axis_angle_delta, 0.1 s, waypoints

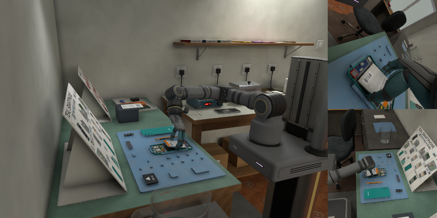R 456 -72 28, 25 1 -97, -1 100 1, 57, tips 13 3 105, 18 73 105, 3 73 106. Base. Camera 804 749 452, -32 -90 -30, -94 33 1

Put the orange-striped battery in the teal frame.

position: 0.0 0.0 0.0; rotation: 0.05 1.00 -0.02 0.8; gripper: 4.3; thumb: 0.0 0.6 0.0; index: 0.0 -0.4 0.0; middle: 0.1 -0.2 0.0
base: 0.0 0.0 0.0
